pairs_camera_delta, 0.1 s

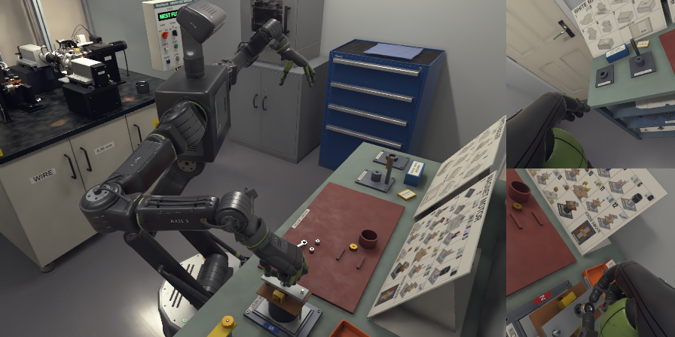R 72 251 807, 1 85 53, 99 7 -13, 6, tips 18 31 107, 18 60 108, 7 44 68, -10 42 60, -21 40 54. L 171 -338 1412, 1 85 53, -99 -7 13, 96, tips 15 12 123, 21 -106 124, 4 -106 125, -13 -107 122, -28 -104 102. Base. Camera 775, -1 -85 -53

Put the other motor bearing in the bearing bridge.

R: position x=+1 y=+2 z=+1 grip=-3 thumb thumb_x=+0 thumb_y=+1 thumb_z=-1 index index_x=+1 index_y=-4 index_z=-2 middle middle_x=+0 middle_y=+0 middle_z=+0 ring ring_x=+0 ring_y=+0 ring_z=-1 little little_x=+1 little_y=+0 little_z=+0 | L: position x=+0 y=+0 z=+0 thumb thumb_x=+0 thumb_y=+0 thumb_z=+0 | base forward=+0 left=+0 turn_left=+0.0
